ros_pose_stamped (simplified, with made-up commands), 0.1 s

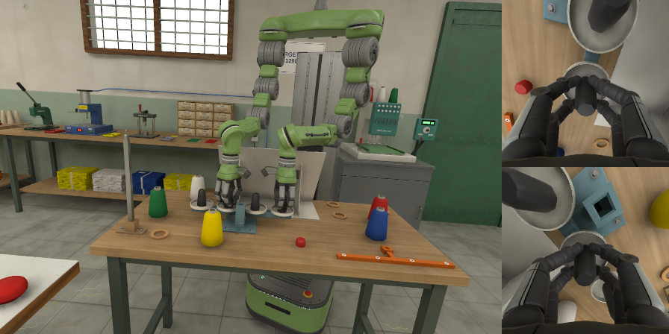R 541 -131 76, -1 -1 -100, 99 -14 0, 5, tips 19 -10 145, 18 11 146, -18 12 146, -18 -13 146. L 459 53 78, 0 0 -100, -83 -56 0, 8, tips 20 11 145, 18 -13 146, -18 -9 146, -18 11 146. Base. Camera 1334 344 452, -87 -43 -25, -45 89 6
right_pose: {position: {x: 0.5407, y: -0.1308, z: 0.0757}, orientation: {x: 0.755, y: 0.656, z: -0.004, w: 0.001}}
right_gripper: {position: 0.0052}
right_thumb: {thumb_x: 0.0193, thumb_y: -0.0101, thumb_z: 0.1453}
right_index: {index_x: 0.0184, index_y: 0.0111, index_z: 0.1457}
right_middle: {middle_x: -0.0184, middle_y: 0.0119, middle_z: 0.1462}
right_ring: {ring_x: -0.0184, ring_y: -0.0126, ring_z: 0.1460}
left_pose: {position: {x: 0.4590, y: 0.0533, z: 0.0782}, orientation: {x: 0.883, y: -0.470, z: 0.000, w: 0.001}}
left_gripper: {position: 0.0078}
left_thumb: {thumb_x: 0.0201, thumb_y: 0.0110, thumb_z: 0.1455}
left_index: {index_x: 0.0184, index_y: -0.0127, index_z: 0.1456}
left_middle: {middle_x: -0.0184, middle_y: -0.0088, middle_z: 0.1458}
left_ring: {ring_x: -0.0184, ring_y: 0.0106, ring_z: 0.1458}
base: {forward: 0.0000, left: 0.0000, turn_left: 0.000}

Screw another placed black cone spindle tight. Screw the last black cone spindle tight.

right_pose: {position: {x: 0.5407, y: -0.1313, z: 0.0769}, orientation: {x: 0.770, y: 0.638, z: -0.005, w: 0.001}}
right_gripper: {position: 0.0000}
right_thumb: {thumb_x: 0.0183, thumb_y: 0.0034, thumb_z: 0.1386}
right_index: {index_x: 0.0184, index_y: -0.0108, index_z: 0.1345}
right_middle: {middle_x: -0.0184, middle_y: -0.0124, middle_z: 0.1340}
right_ring: {ring_x: -0.0184, ring_y: 0.0111, ring_z: 0.1344}
left_pose: {position: {x: 0.4596, y: 0.0531, z: 0.0795}, orientation: {x: 0.872, y: -0.489, z: 0.005, w: 0.000}}
left_gripper: {position: 0.0000}
left_thumb: {thumb_x: 0.0189, thumb_y: -0.0037, thumb_z: 0.1385}
left_index: {index_x: 0.0184, index_y: 0.0106, index_z: 0.1343}
left_middle: {middle_x: -0.0184, middle_y: 0.0140, middle_z: 0.1339}
left_ring: {ring_x: -0.0184, ring_y: -0.0119, ring_z: 0.1346}
base: {forward: -0.0001, left: -0.0002, turn_left: 0.000}
